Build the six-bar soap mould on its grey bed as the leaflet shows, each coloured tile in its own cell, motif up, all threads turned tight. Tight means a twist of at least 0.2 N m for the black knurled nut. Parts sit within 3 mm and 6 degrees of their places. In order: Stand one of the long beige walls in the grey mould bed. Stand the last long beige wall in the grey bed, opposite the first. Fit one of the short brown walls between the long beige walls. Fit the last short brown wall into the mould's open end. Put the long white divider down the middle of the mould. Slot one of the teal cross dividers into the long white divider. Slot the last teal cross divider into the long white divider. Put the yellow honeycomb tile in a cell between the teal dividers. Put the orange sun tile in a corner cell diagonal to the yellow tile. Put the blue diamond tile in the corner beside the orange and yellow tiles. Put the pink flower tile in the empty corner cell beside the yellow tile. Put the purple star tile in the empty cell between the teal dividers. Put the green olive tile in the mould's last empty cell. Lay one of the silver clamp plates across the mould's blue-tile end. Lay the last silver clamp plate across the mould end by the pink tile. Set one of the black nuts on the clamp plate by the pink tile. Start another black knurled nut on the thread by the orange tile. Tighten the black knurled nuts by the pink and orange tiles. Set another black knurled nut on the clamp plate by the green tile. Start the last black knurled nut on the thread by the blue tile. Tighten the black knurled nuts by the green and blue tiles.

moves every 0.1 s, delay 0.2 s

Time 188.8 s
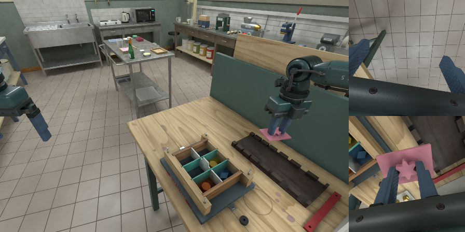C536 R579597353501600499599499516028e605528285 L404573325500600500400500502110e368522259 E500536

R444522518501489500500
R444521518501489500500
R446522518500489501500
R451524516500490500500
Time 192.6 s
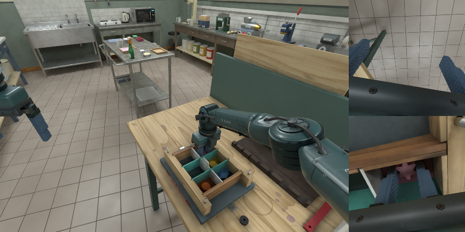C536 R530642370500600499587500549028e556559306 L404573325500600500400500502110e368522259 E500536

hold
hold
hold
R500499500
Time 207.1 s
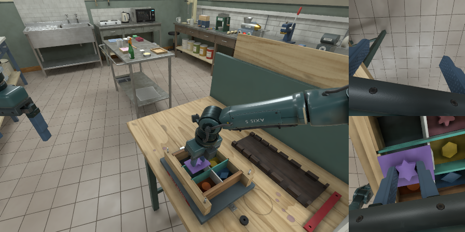C536 R518625346492599515587500549030e579536303 L404573325500600500400500502110e368522259 E500536

R500509500
R500510500
R500510500
R500508500
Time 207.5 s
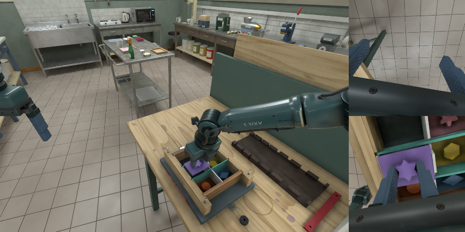C536 R518628346492599515587500549030e579538303 L404573325500600500400500502110e368522259 E500536

R500506500
hold
hold
hold
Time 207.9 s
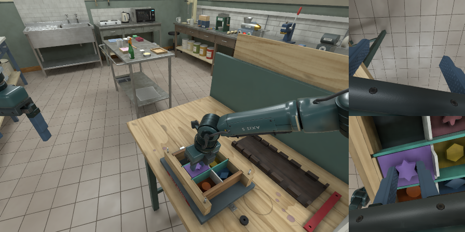C536 R518631346492599515587500549030e578540303 L404573325500600500400500502110e368522259 E500536

R500504500
R500508500
R500514499
R500517500
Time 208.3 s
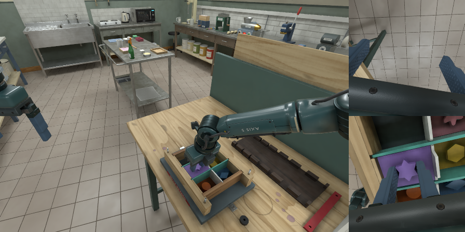C536 R518633346492599515587500549030e578540303 L404573325500600500400500502110e368522259 E500536

R500518500
R500516500
R500511500
R500506500
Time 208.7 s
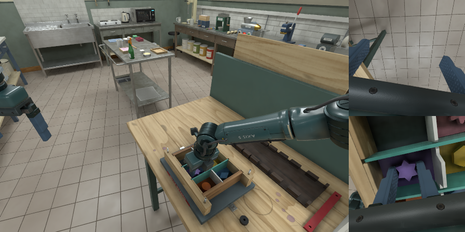C536 R518640346492599515587500549030e576544304 L404573325500600500400500502110e368522259 E500536

hold
hold
hold
hold
R500500500500500500510
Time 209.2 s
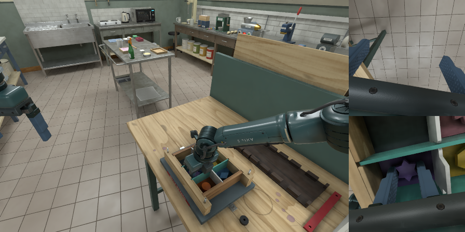C536 R518642346492599515587500549030e576546304 L404573325500600500400500502110e368522259 E500536

hold
hold
hold
R500497500
R500490500
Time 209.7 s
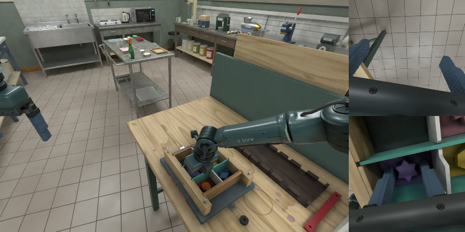C536 R518642346492599515587500549040e576546304 L404573325500600500400500502110e368522259 E500536

R500479500
R500468500
R500461498e508474497
R501459496
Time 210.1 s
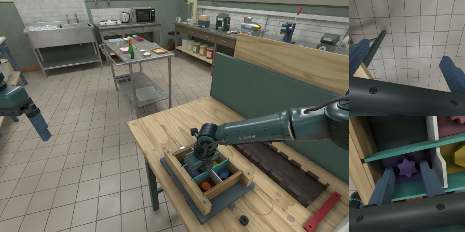C536 R518637346492599515587500549040e577544304 L404573325500600500400500502110e368522259 E500536

R501466488
R500476477
R500487473
R500495476
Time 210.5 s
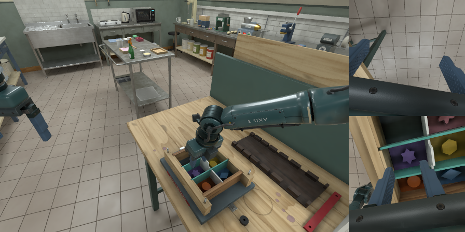C536 R518621344491598515587500549040e581533302 L404573325500600500400500502110e368522259 E500536

R500500484
R500501493
hold
hold
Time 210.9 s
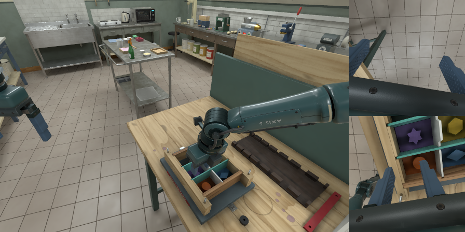C536 R518618334491598515587500549040e585530300 L404573325500600500400500502110e368522259 E500536

B499499496
B498498484
B496496467
B493494452
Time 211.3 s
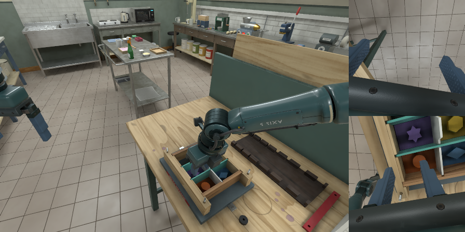C536 R518618334492599515587500549040e584530300 L404573325500600500400500502110e368522258 E500536

B491493440
B490493433
B490492431
B491492435
